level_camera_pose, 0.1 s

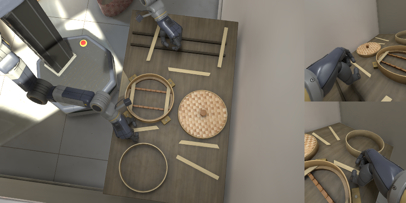R -81 1434 194, 49 87 10, 20 0 -98, 11, tips 17 28 106, 18 65 107, 6 44 74, -10 40 66, -22 39 60. L 68 1329 532, 7 86 -50, -77 36 52, 8, tips 18 -30 106, 18 -64 108, 6 -43 74, -10 -40 66, -21 -39 60. Base. Camera 1463, -1 98 22, 100 1 0
R480858298549587510520500402011t500500500i500500500m500500500r500500500l500500500 L517832383507586450423536552008t500500500i500500500m500500500r500500500l500500500 B500500500

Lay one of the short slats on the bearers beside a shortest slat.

R481862299549587509520500402012t500500499 Lt500501500
